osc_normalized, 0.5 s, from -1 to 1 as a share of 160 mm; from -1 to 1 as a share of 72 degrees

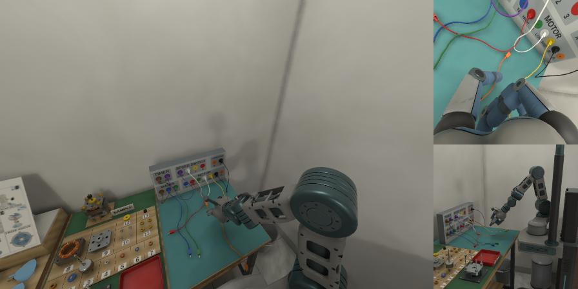R 446 -70 111, 64 1 -77, 2 -100 0, 21, tips 0 -22 158, -23 0 94, 0 18 158, 17 0 122. Base. Camera 22 126 762, 79 -35 -51, -41 -91 0

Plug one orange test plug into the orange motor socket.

[0.228, 0.104, -0.337, 0.000, -0.052, -0.069, 0.74, 0.000, 0.000, 0.000, 0.000, 0.000, 0.000, 0.000, 0.000, 0.000, 0.000, 0.000, 0.000, 0.000, 0.000, 0.000]
